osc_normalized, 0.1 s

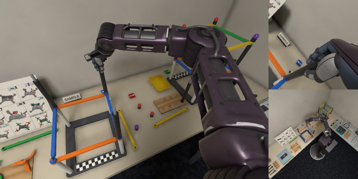R 604 -73 1118, 0 1 -100, 96 27 0, 13, tips 13 24 104, 20 47 105, 5 51 105, -8 36 47, -17 34 44. Base. Head -23 47. Camera 125 -33 1480, 63 -26 -73, -39 -92 0

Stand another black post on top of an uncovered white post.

[0.001, 0.000, -0.010, 0.000, 0.000, 0.000, 0.99, 0.000, 0.000, 0.000, 0.000, 0.000, 0.000, 0.000, 0.000, 0.000, 0.000, 0.000, 0.000, 0.000, 0.000, 0.000, 0.000, 0.000, 0.000, 0.000, 0.000]
